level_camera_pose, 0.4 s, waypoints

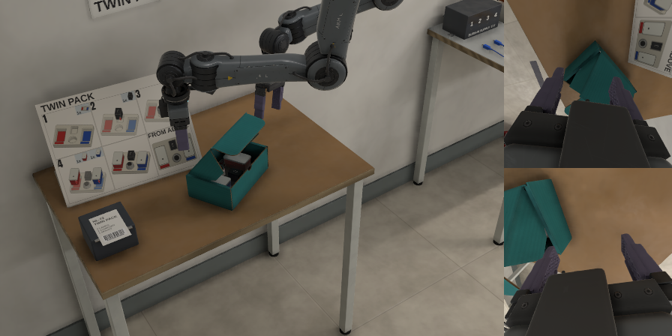R -1 1061 1641, -12 97 -21, 51 24 83, 94. L -226 960 1374, -1 100 9, -14 -9 99, 69. Base. Camera 1203, -3 62 79, 100 5 0
R500765660488597479551524583094 L443740593499600509486491599069 B500500500

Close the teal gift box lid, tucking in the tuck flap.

L456737613502600497441504580069
